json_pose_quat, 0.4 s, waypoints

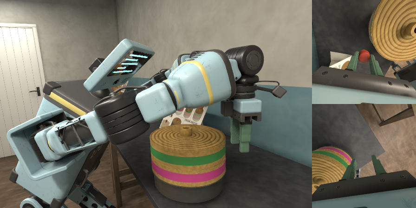R 635 -251 1065, 0 0 -100, 18 -98 0, 45. L 557 147 1092, 0 1 -100, -82 -58 0, 32. Base. Camera 513 -743 1267, -18 97 -18, 98 17 -6
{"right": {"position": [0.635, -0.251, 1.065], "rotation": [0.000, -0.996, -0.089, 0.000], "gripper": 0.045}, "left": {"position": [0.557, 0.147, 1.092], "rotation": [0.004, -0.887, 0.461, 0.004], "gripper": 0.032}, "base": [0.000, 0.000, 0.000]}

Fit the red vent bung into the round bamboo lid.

{"left": {"position": [0.505, 0.005, 1.092], "rotation": [0.002, -0.887, 0.461, 0.004], "gripper": 0.000}}
